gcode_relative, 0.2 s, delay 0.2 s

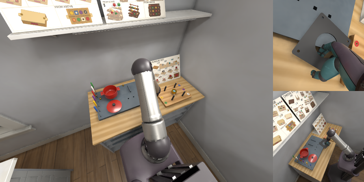R 413 -206 37, -45 14 -88, 84 -27 -47, 45, tips 15 16 124, 24 77 125, 7 75 125, -10 40 66, -22 39 59. Base. Camera 14 123 832, 60 -26 -76, -39 -92 0

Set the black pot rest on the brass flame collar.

G91 G1 X-0.1 Y-0.3 Z-0.7 A0.0 B0.0 C0.0 S46.3
M100 (middle) 0.4 1.0 0.9
